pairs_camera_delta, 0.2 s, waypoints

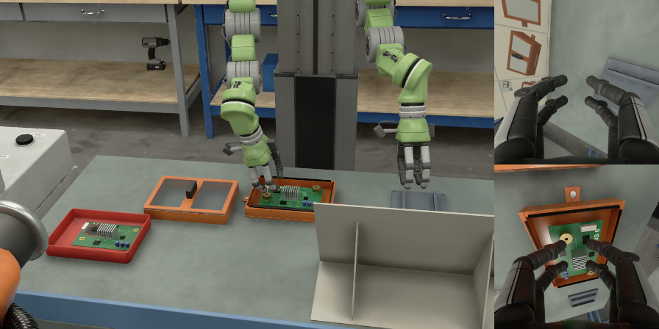R 64 44 1598, 34 73 59, 21 -67 71, 28, tips 18 -22 146, 18 22 147, -18 22 147, -18 -22 146. L 392 39 1440, 5 99 14, 3 -14 99, 27, tips 18 21 146, 18 -21 147, -18 -21 147, -18 21 146. Base. Camera 917, -5 -86 -50

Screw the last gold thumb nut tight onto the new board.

R: position x=+1 y=+3 z=+1 rotation rx=-8.9 ry=-16.7 rz=-14.2 grip=-1 thumb thumb_x=+0 thumb_y=+0 thumb_z=+0 index index_x=+0 index_y=+0 index_z=+0 middle middle_x=+0 middle_y=+0 middle_z=+0 ring ring_x=+0 ring_y=+1 ring_z=+0 | L: position x=+0 y=+0 z=+0 grip=+1 thumb thumb_x=+0 thumb_y=-1 thumb_z=+0 index index_x=+0 index_y=+0 index_z=+0 middle middle_x=+0 middle_y=+0 middle_z=+0 ring ring_x=+0 ring_y=+0 ring_z=+0 | base forward=+0 left=+0 turn_left=+0.0
